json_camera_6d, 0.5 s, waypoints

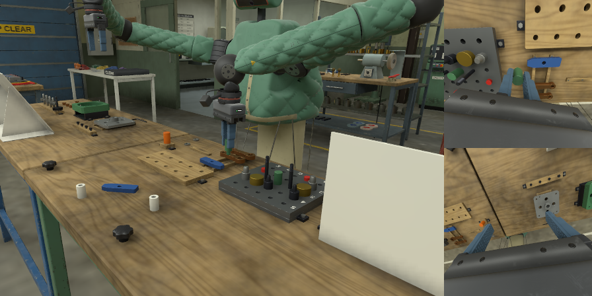R -487 -392 1259, -1 95 31, -64 -24 73, 110. L 18 -16 950, -2 95 31, -47 -28 84, 21. Base. Camera 382, 1 -95 -31
{"right": {"position": [-0.487, -0.392, 1.259], "rotation": [-0.766, 0.191, -0.614, -0.643, -0.244, 0.726], "gripper": 0.110}, "left": {"position": [0.018, -0.016, 0.950], "rotation": [-0.885, 0.130, -0.448, -0.466, -0.285, 0.838], "gripper": 0.021}, "base": [0.000, 0.000, 0.000]}

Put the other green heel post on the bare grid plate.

{"right": {"position": [-0.487, -0.393, 1.260], "rotation": [-0.766, 0.191, -0.614, -0.643, -0.243, 0.726], "gripper": 0.110}, "left": {"position": [0.131, 0.009, 0.904], "rotation": [-0.884, 0.134, -0.447, -0.467, -0.278, 0.840], "gripper": 0.000}, "base": [0.000, 0.000, 0.000]}
